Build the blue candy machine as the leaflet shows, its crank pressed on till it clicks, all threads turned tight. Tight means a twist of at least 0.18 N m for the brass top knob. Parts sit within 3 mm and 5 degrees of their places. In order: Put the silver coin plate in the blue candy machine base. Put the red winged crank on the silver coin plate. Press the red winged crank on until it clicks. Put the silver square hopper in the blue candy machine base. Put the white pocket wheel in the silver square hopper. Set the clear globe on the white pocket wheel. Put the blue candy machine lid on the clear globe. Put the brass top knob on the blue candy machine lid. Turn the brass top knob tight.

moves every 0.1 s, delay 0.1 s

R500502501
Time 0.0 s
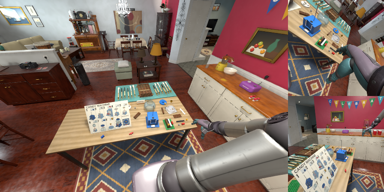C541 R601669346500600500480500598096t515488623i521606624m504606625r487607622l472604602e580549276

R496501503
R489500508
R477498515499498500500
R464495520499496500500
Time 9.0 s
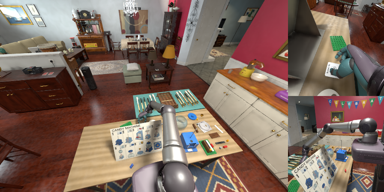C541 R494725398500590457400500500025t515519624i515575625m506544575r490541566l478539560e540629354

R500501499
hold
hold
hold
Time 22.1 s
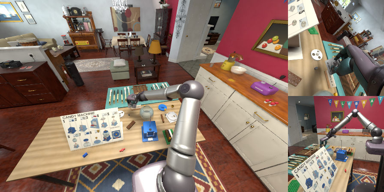C541 R465663403486594531414473543010t515529624i515563625m507545563r490543556l478542551e555571335

R494514441536497501500
R511513437535496504500
R528512434531495507500
R541511434527494508500e574572476
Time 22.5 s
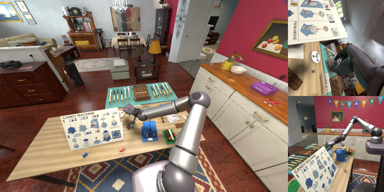C541 R465667386483577562413459527010t515529624i515563625m507545563r490543556l478542551e570587339

R553510437522494508500
R559509440519494508500
R560509447515494508500
R558509452511493508500
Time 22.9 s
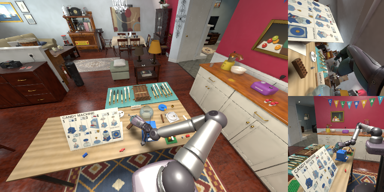C541 R484669365471554579417444507010t516529624i515563625m507545563r490543556l478542551e602615320

R558510458508493506500e550506407
R560511460505493506500e532477420
R559513463503493505500e516456442
R554513469500492505500
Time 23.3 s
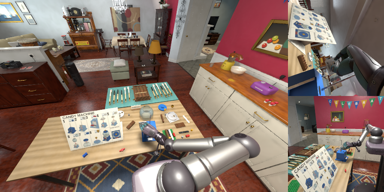C541 R500670353462544581422438497010t516529624i515563625m507545563r490543556l478542551e614617298

R543513477498493504500
R529514488496494503500
R516513496
R508510501497498500500
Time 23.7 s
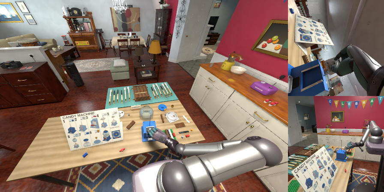C541 R513673346453542578426433491010t516529624i515563625m507545563r490543556l478542551e615605288

R503506501
hold
hold
hold
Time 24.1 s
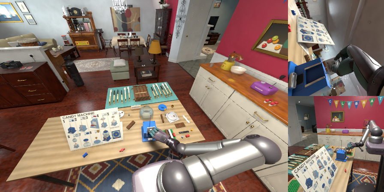C541 R514675346452544576426433492010t516529624i515563625m507545563r490543556l478542551e615604290

hold
hold
R499501500
R498502500
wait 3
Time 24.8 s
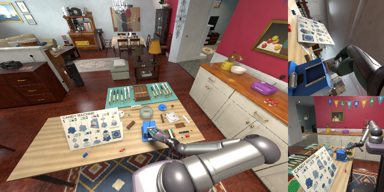C541 R514675346452544576426433492010t516529624i515563625m507545563r490543556l478542551e615604290

hold
R499503500502501500500
R499505501504503500500
R499507501505503501500
R499508501504503501500
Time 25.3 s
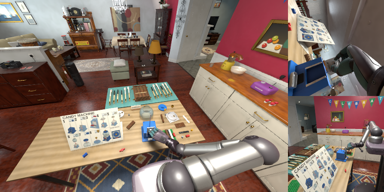C541 R514676347454542578426434492010t516529624i515563625m507545563r490543556l478542551e615606290

R499508501
R500507501
R500506500
R499504500
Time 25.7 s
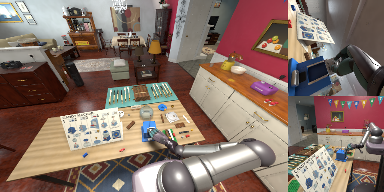C541 R514678347455539580426433491010t516529624i515563625m507545563r490543556l478542551e616612289

R499503501
R499502502
R500502503
R500504502
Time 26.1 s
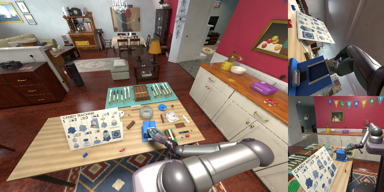C541 R514679348455539580426433491010t515529624i515563625m507545563r490543556l478542551e616612290

R499506501
R499508500
R499501500
hold
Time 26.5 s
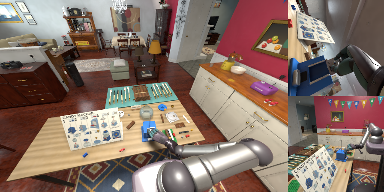C541 R514679348455539580426433491009t514530624i515564626m507545563r490543556l478542551e616613290

hold
hold
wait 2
R499498500
R499494499500499499500
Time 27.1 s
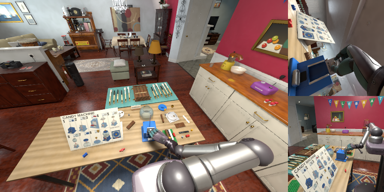C541 R514679348455539580426433491010t515530624i515564626m507545563r490543556l478542551e616612290

R499492497
R499491496
R500494497501500500500
hold
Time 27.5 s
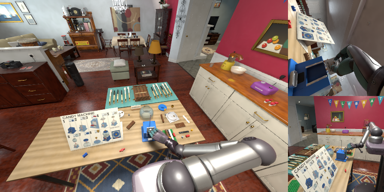C541 R514676347455540580426434491010t516530624i515564626m507545563r490543556l478542551e616609290

hold
hold
hold
R499502500
R500504500499499499500
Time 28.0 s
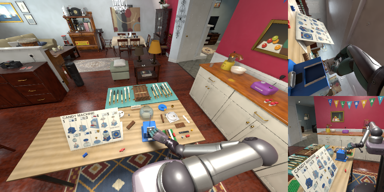C541 R514675347455539580426434490010t516530624i515564626m507545563r490543556l478542551e616609289

R500506500
R500507500
R500508500500499499500
R500507499
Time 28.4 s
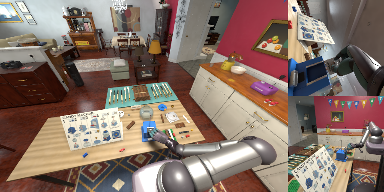C541 R514677347454540579425434490010t516530624i515564626m507545563r490543556l478542551e615609290

R500506499
R499504500
R499503501
R499502502
